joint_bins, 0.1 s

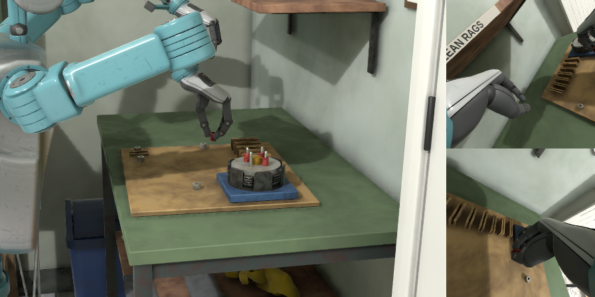R joints 134 29 -106 116 81 -101 127, 531 -161 110, 0 0 -100, 70 -72 0, 6, tips 15 35 124, 24 55 126, 6 57 125. L joints 142 37 -109 88 -69 48 -173, 641 114 234, 13 -12 -98, -74 65 -18, 1, tips 16 -35 124, 16 -59 125, 7 -43 74. Torso joints 138. Base. Camera -153 -1614 561, 42 86 -29, 90 -44 1

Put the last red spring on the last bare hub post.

131 138 124 126 129 125 127 0 128 128 128 128 128 128 128 128 128 127 128 128 128 128 128 128 4 128 128 128 128 128 128 128 128 128 129 128 128 128
